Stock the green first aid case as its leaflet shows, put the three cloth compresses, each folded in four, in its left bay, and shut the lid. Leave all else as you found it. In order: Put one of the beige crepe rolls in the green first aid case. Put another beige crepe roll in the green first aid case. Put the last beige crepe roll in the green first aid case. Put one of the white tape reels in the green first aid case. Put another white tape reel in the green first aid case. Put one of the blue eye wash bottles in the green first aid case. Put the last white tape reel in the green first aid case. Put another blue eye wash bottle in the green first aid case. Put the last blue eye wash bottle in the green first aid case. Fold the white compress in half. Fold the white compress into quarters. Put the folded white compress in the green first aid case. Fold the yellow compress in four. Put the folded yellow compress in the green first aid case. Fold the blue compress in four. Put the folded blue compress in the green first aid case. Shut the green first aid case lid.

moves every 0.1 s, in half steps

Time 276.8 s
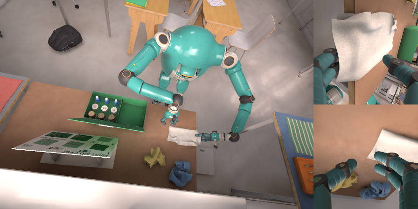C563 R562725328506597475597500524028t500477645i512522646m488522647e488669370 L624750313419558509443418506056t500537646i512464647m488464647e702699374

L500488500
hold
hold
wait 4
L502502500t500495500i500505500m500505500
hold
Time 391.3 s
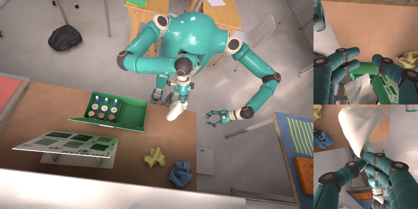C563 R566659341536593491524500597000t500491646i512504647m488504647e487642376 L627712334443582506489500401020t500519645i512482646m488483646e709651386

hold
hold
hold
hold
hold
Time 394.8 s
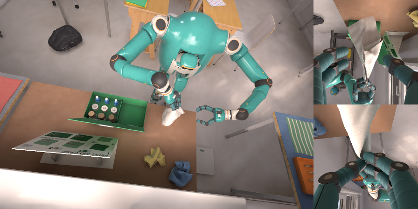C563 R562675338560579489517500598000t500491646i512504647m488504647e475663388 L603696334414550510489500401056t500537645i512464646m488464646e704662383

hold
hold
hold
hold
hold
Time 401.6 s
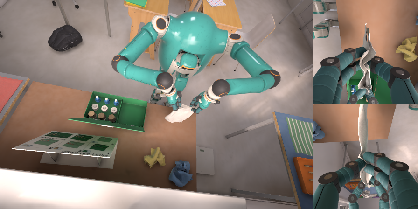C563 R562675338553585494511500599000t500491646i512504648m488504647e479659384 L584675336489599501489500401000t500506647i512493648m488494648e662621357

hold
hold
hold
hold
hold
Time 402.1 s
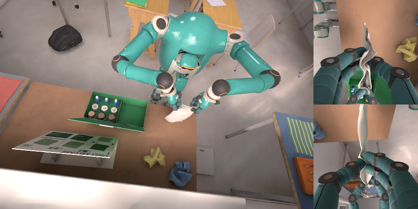C563 R562675338553585494511500599000t500491646i512504648m488504647e479659384 L584675336489599501489500401000t500506647i512493648m488494648e662621357

hold
hold
hold
hold
hold
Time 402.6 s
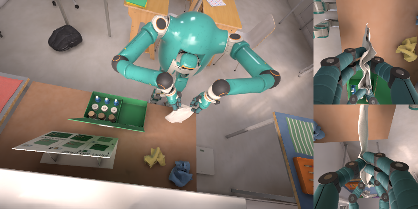C563 R562675338553585494511500599000t500491646i512504648m488504647e479659384 L584675336489599501489500401000t500506647i512493648m488494648e662621357

hold
hold
hold
R500496498500500504500 L500494498500500498500
R499490494501500508500 L500490496
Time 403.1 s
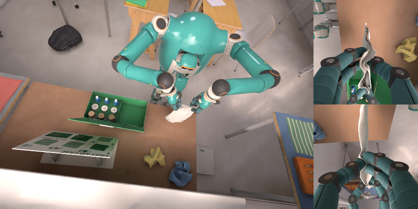C563 R562674338551586494511500599000t500491646i512504648m488504647e479658383 L584675335490600501489500401000t500506647i512493648m488494648e661621357

R501478490502500514500 L499480492
R501470490505500522500 L501474488
R503468488505500524500 L500470486500500498500
R503470488503500524500 L499470488
R499478490502500518500 L499476490
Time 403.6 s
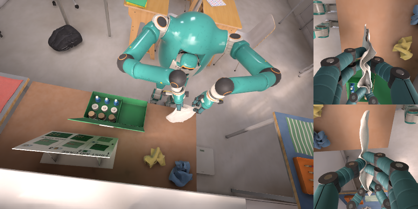C563 R563667335534594496511500599000t500491646i512504648m488504647e487647376 L584668332491600501489500401000t500506647i512493648m488494648e659618357

R497486494501500512500 L499486494
R500494498
hold
hold
R498502500
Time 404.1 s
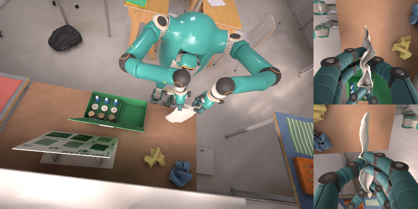C563 R563666334531595497511500599000t500491646i512504648m488504647e490644374 L584667332491600501489500401000t500506647i512493648m488494648e659617357

hold
B500498500
B500495500
B500490500
L498500500500500498500 B500486500
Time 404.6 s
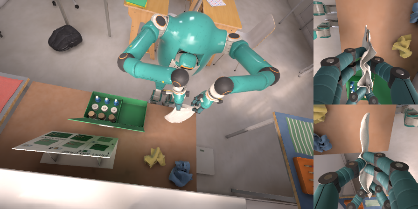C563 R560666334530595497511500599000t500491646i512504648m488504647e487644375 L581666332491600501489500401000t500506647i512493648m488494648e656617357

B500482500
L500500500 B500478500
B500475500
B500472500
B500469500
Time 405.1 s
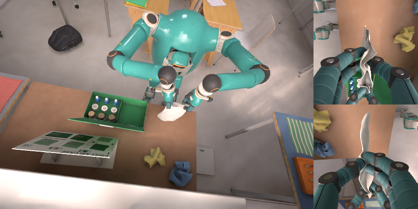C563 R547666336530595497511500599000t500491646i512504648m488504647e475644376 L568666334491600501489500401000t500506647i512493648m488494648e644617359

B500467500
B500465500
B500464500
B500463500
B500462500
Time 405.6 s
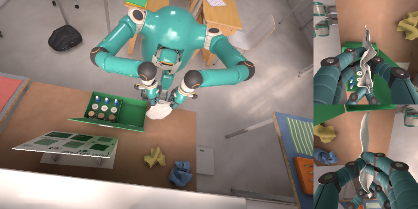C563 R527666338530595497511500599000t500491646i512504648m488504647e456644378 L548666336491600501489500401000t500506647i512493648m488494648e625617361

B500462500
B500463500
B500465500
B500467500
B500468500
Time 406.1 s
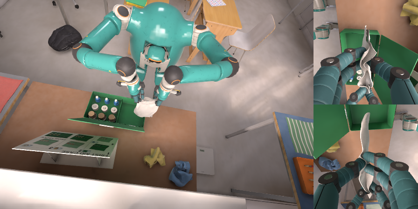C563 R507666340531595497511500599000t500491646i512504648m488504647e436644380 L529666338492600501489500401000t500506647i512493648m488494648e605617363

B499471500
B499474500
B500477500
B500481500
B500485500
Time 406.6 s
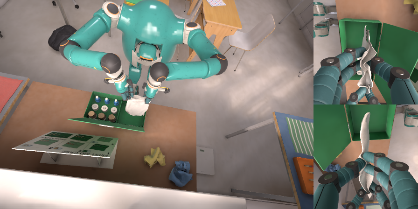C563 R494666342531595497511500599000t500491646i512504648m488504647e422644382 L516666339492600501489500401000t500506647i512493648m488494648e591617365

B500489500
B500493500
hold
hold
hold
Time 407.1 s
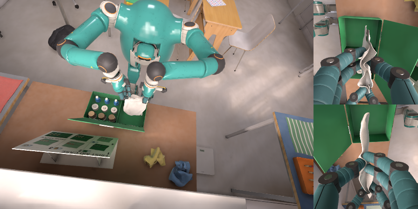C563 R492666342531595497511500599000t500491646i512504648m488504647e419644382 L513666340492600501489500401000t500506647i512493648m488494648e588617365

R500500500 L500500500
hold
hold
hold
L502500500
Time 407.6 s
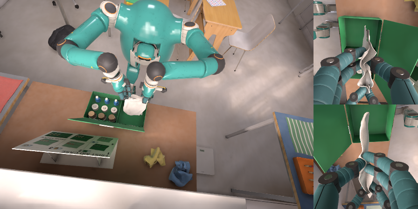C563 R492666342531595497511500599000t500491646i512504648m488504647e419644382 L513666340492600501489500401000t500506647i512493648m488494648e588617365

hold
hold
hold
R500506498 L500506498
R500516496 L500514496
R499530492 L499528492
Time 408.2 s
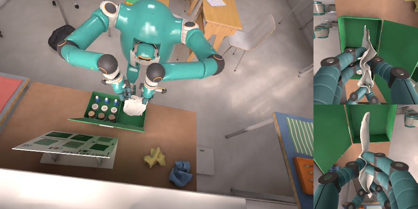C563 R492668341531595497511500599000t500491646i512504648m488504647e419645382 L513669339492600501489500401000t500506647i512493648m488494648e588618365

R499540490 L499540488
R497548488 L498548486
R498550486 L498552486498500500500
R499552488496500500500 L497554490496500500500
R499554492494500501500 L499554494494500501500
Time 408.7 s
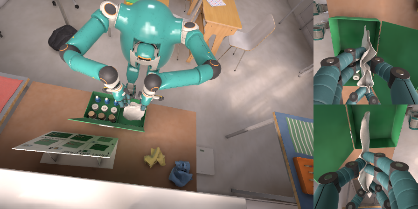C563 R492682338531595495511501599000t500491646i512504648m488504647e419652383 L512682336492600500489499401000t500506647i512493648m488494648e587624363

R498554496494500501500 L500552498494500501500
R500554500492500501500 L500552500492500501500
R501552510488500503500 L501550510488500501500
R501548522486500504500 L503548522486500502500
R502544532486500502500 L504544532488500503500
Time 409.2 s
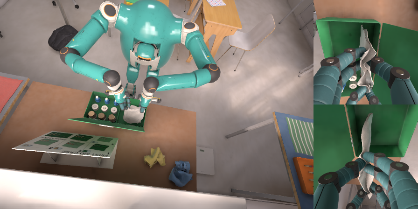C563 R492695340529595486511511599000t500491646i512504648m488504647e415660387 L513696338491599490489489401000t500506647i512493648m488494648e590630363

R504542536488500501500 L504540538490500503500
R504540538492500501500 L505538540492500501500
R505538540494500501500 L505538540494500501500
R505538540496500500500 L505538540494500501500
R505538540496500500500 L505536542494500501500e506510501
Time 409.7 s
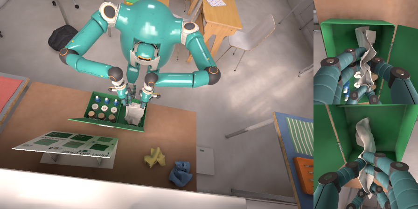C563 R493706351529594479511518598000t500491646i512504648m488504647e410668393 L514707349490598483489481402000t500506647i512493648m488494648e593635363

R505538540496500500500 L505536542496500500500e502512500
R505538542496500500500 L505538540496500500500e502516500
R503540542 L505540540e500522498
R505536540 L505536540
R505538540 L505538542
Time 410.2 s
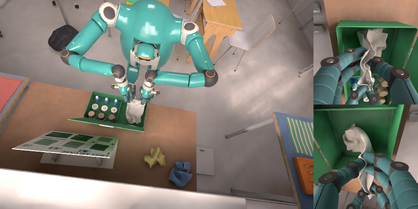C563 R494717362529593477511520597000t500491646i512504648m488504647e407675399 L515718360489597480489479403000t500506647i512493648m488494648e593640363

R505536540 L505536540
R504536538 L504534538
R504532534 L506530534
R503524524 L505522524
R502514514 L502514516
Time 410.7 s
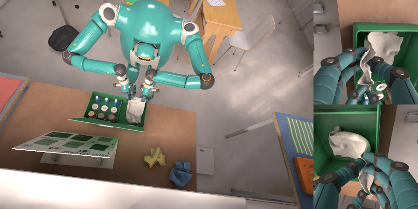C563 R495725370529593477511520597000t500491646i512504648m488504647e406680403 L516725368489597480489479403000t500506647i512493648m488494648e592646363

R501506508
hold
R500500500498500502500
hold
hold
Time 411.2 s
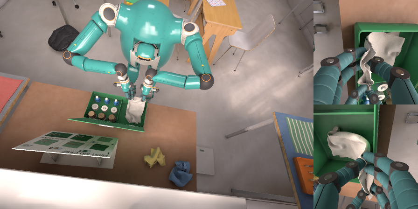C563 R496725371528593477511521597000t500491646i512504648m488504647e407681403 L516726369490597480489479403000t500506647i512493648m488494648e591647363

R497494494502500500500 L500496496
R497488490 L499488490502500500500
R498478482502500500500 L498478482504500500500
R497470474504500500500 L497468474504500500500e506470499
R496462468506500499500 L498462468504500500500e506464499
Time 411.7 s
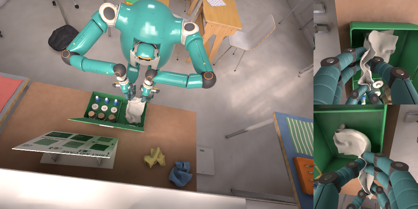C563 R495720366529594479511518598000t500491646i512504648m488504647e407678401 L516720364490598483489482402000t500506647i512493648m488494648e592643363

R496460466506500499500 L498460466504500500500
R496458466504500500500 L496460464506500499500
R496458464504500500500 L496458464506500499500
R494460464506500499500 L496460464506500499500
R496462464506500499500 L496462462504500500500
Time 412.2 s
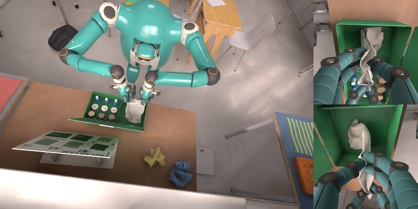C563 R494709357529594484511513599000t500491646i512504648m488504647e409670395 L515709355490599488489487401000t500506647i512493648m488494648e593636363

R495462460506500499500 L497462460504500500500
R495464460506500499500 L497462460506500499500
R495464460506500499500 L495464460506500499500
R495464460504500500500 L495466460506500499500
R493464461504500500500 L495464460
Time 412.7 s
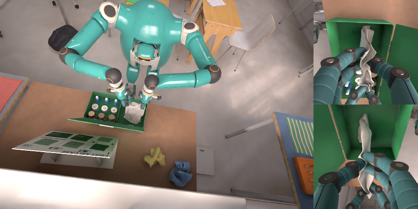C563 R493699346530595489511508599000t500491646i512504648m488504647e412664390 L514699344490599493489492401000t500506647i512493648m488494648e592632363

R493464461506500499500 L495464460504500500500
R495468458506500499500 L495470458506500499500
R495474456506500499500 L497474454508500499500
R495480454506500499500 L497480454506500497500
R493484459506500499500 L495484458506500497500
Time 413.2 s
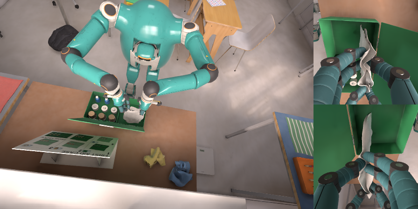C563 R492691335531595495510502599000t500491646i512504648m488504647e418658385 L512692332491600499489498401000t500506647i512493648m488494648e587630362

R495490470504500500500 L496490470
R496494480502502500500 L498494482502500500500
L501498490
R500500498
R500500500 L500500500
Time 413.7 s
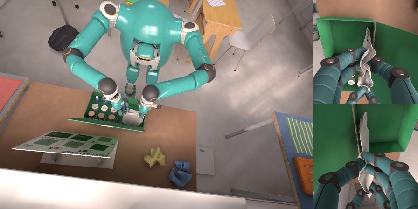C563 R491690331531595497511500599000t500491646i512504648m488504647e421656383 L512690329491600501489500401000t500506647i512493648m488494648e584630362

hold
hold
hold
hold
hold
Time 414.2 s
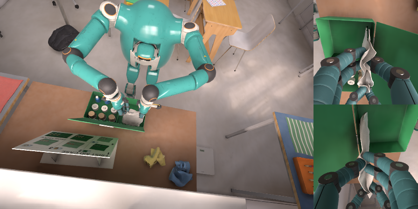C563 R491690331531595496511500599000t500491646i512504648m488504647e421656383 L512690329491600501489500401000t500506647i512493648m488494648e584630362

hold
hold
hold
hold
hold
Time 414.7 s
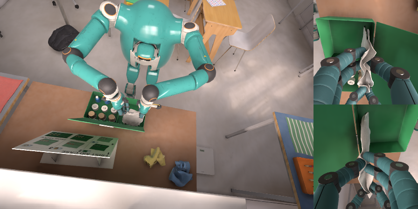C563 R491690331531595496511500599000t500491646i512504648m488504647e421656383 L512690329491600501489500401000t500506647i512493648m488494648e584630362

hold
hold
hold
hold
hold
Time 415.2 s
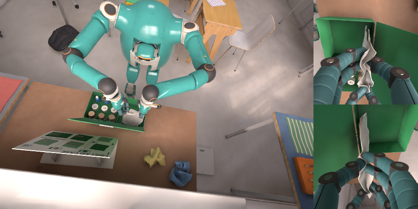C563 R491690331531595496511500599000t500491646i512504648m488504647e421656383 L512690329491600501489500401000t500506647i512493648m488494648e584630362

R500506500 L502504500
R500512502 L502512502
R500520504 L500522504
R499526508498500502500 L501526508498500500500
R500526518494500501500 L502524520494500501500
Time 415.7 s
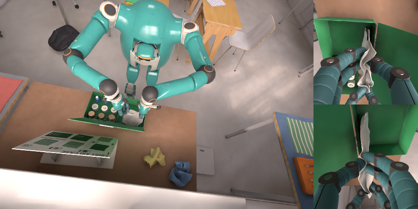C563 R491695332530595495511501599000t500491646i512504648m488504647e420658384 L512695330491600500489499401000t500506647i512493648m488494648e584632362

R504518530490500501500 L504518530490500501500
R504514538488500501500 L504512538490500503500e525490505
R505512540488500501500 L505512540490500503500
R505514540490500501500 L505514540488500501500
R504518538490500503500 L505516540490500501500
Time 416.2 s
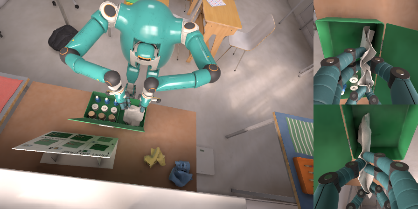C563 R492699343529594485511512599000t500491646i512504648m488504647e413663389 L513700340490599489489488401000t500506647i512493648m488494648e590631363

R504520538490500503500 L504518538490500501500
R504520538492500501500 L506520538492500501500
R502522534494500501500 L504522536494500501500
R504526532494500501500 L504524534494500501500
R504528534494498501500 L504526534494500501500
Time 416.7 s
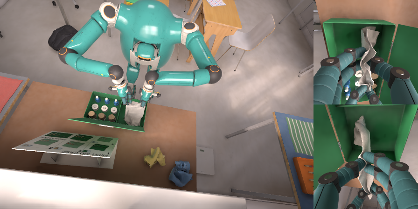C563 R493705352529593478511519598000t500491646i512504648m488504647e409667393 L514706350489598482489481402000t500506647i512493648m488494648e593632363

R504526534 L504526532496500500500
R504528532498500500500 L504528532
R503528528 L504530532
R504530530 L504530532
R504530530 L504528530
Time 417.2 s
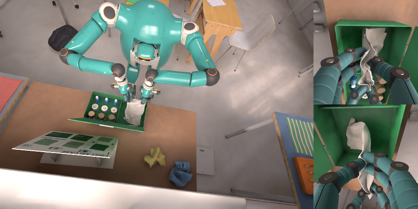C563 R494713361529593477510521597000t500491646i512504648m488504647e407672397 L515714358489597480489479403000t500506647i512493648m488494648e593637363

R504530530 L504530530e496512498
R503530528 L503530528
R501532528 L503530526
R503532526 L503532526
R503530524 L503530526
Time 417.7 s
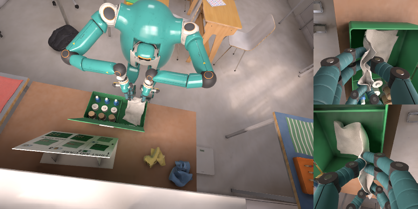C563 R495721368529593477510521597000t500491646i512504648m488504647e406677401 L516722366489597481489479403000t500506647i512493648m488494648e592642363

R503528522 L503526522
R502520516 L502520516
R501512510 L501512510
hold
hold
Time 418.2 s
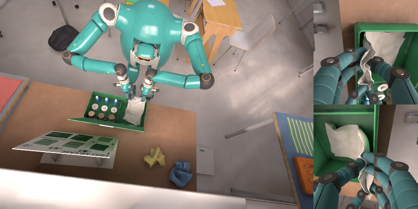C563 R495725371529593477511521597000t500491646i512504648m488504647e406680403 L516726369489597480489479403000t500506647i512493648m488494648e591646363

hold
R499502494502500502500 L500502496502500500500
R499504488504500504500 L499504490504500500500
R498506480508502503500 L499506478508500499500
R497508472513502505500 L498508470512500499500
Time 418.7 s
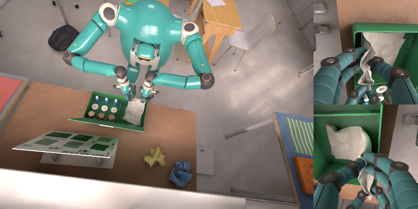C563 R495726368527595481511516598000t500491646i512504648m488504647e408680402 L516727366490598485489484402000t500506647i512493648m488494648e592646363

R496510466515500504500 L496510466514500498500
R494512464516500502500 L496514464516500498500
R494514464516500500500 L496516464516500498500
R494518466514500498500 L498516464514500498500e492504499
R496520466514502498500 L498518464512500499500
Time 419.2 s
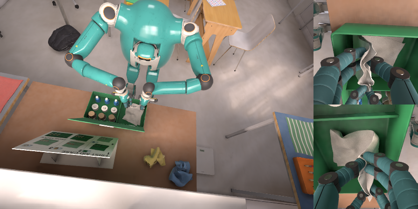C563 R494730359526596495511502599000t500491646i512504648m488504647e412678397 L515731356491600499489498401000t500506647i512493648m488494648e590648363

R496518466514502498500 L498518464512500499500
R494522468514500498500 L498522468514500498500
R495524470514500498500 L496524470514500498500
R495528472514500498500 L497528472514500498500
R495530476512500499500 L499530474514500498500
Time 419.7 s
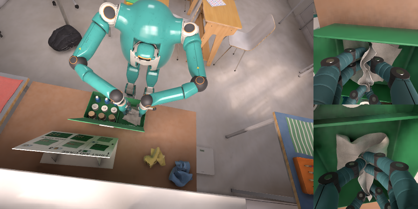C563 R493737350527596509511488599000t500491646i512504648m488504647e418679393 L514737348492599513489512401000t500506647i512493648m488494648e585653362

R495532478512500501500 L499532478512500499500
R498532480512500501500 L500532480510500499500
R496532482510500499500 L500532482510500497500
R496530486508500499500 L500530486508500497500
R497522492506500499500 L499522490506500499500
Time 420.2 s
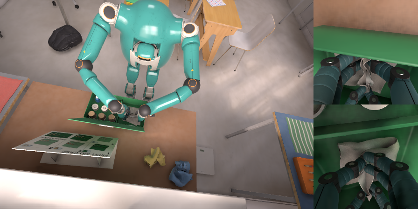C563 R493745346528594518510478597000t500491646i512504648m488504647e426681391 L513746344494597522489522403000t500506647i512493648m488494648e579661363

R498514496 L501514494
hold
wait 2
Rt500509496i500494497m500494497 Lt500490495i500508496m500508496
Rt500501498i500502498m500502499 Lt500500497i500500498m500499498
Rt500492499i500511499m500512499 Lt500510499i500491499m500491499
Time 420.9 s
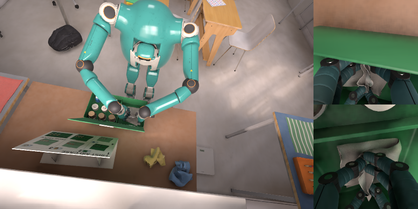C563 R493746346528594519510478597000t500491646i512505648m488505647e427682391 L513747343493597523489522403000t500506647i512493647m488493647e577662364

Rt500489499i500514499m500514499 Lt500514499i500488499m500488499
Rt500489500i500513500m500514500 Lt500514500i500488500m500488500
Ri500507500m500508500 Lt500507500i500494500m500493500
Rm500503500 Lm500497500
hold
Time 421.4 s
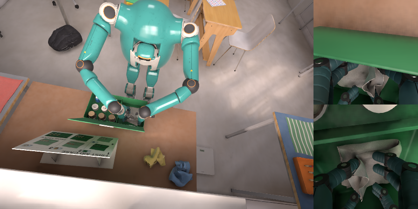C563 R492746346528594518510478597022t500479645i512519646m488519646e427682391 L513747343494597523489522403023t500520646i512481646m488481647e577662364

hold
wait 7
R500500498498500502500 L500500498496500500500
R499500494492500503500 L500500496492500501500
R497498492482500504500 L499498492484500502500
R495498491477500507500 L499498490476500503500
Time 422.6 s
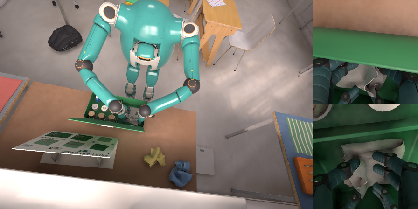C563 R492746344526596512511485598022t500479645i512519646m488519646e425682391 L513747342493598517489516402023t500520646i512481646m488481647e579661363

R495498489473500507500 L501496488470500504500
R494498487469500508500 L500498486468500504500
R492498485466500506500 L498498484468500504500
R492496485468500506500 L498496486470500504500
R495490489478500503500 L499488490478500505500
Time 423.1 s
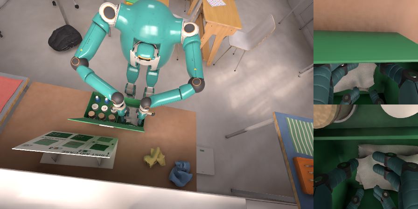C563 R490745340520597484511514598022t500479645i512519646m488519646e419682395 L513746338490599488489487401023t500520646i512481646m488481647e584656363

R499480492486500502500 L499482492486500504500
R499474494492500501500 L501476494492500501500
R498470498 L504472496e505476495
R498470500 L502470500e506474497
R496470504502500500500 L502470504502500500500
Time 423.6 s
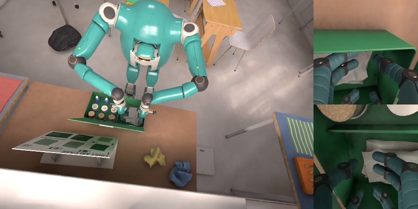C563 R490739339520595478511520597022t500479645i512519646m488519646e416679395 L514740336489598481489480403023t500520646i512481646m488481647e586651362

R497468506504500500500 L505468505504500500500
R497470506504500500500 L507472505
R496468504504500500500 L505470505504500500500
R495470507504500500500 L505470505504500500500
R495470507504500500500 L505470505504500500500
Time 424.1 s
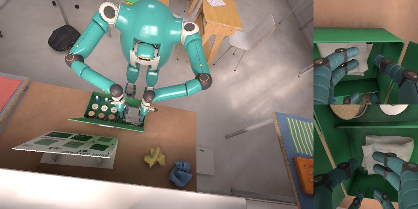C563 R489730341520596481511517598022t500479645i512519646m488519646e414675394 L515731338489598484489483402023t500520646i512481646m488481647e589646362

R497470506504500500500 L505472505504500500500
R497470506504500500500 L502472504504500500500
R497476506504500500500 L504476504
R498482502 L502482504
R498488502 L500490502502500500500
